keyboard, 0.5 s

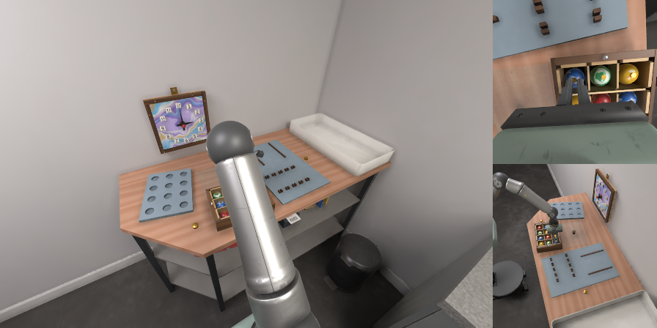R 18 635 658, 25 96 9, 37 -1 -93, 10. Camera 704, 0 62 78, 100 0 0

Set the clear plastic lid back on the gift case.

> a2 r15 w1 q1 z9
